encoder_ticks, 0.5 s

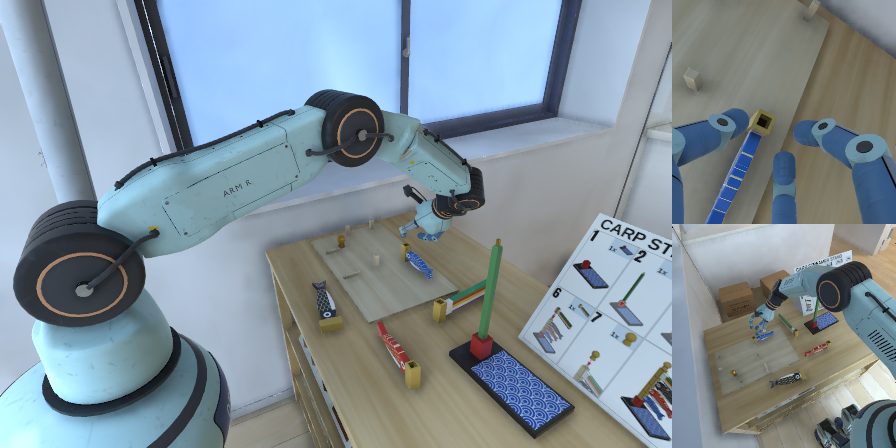R joints -9 63 58 52 58 -23, 630 277 117, -1 68 -73, 100 1 0, 32, tips 0 -38 146, 15 9 148, -15 9 147. Torso joints 292. Base. Camera 142 -447 606, 29 83 -47, 93 -37 -7
1944,2766,2709,2635,2704,1786,32,0,-38,146,15,9,148,-15,9,147,292,0,0,2048

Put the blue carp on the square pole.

1938,2789,2695,2640,2694,1781,27,0,-38,146,12,6,146,-11,7,146,292,0,0,2048
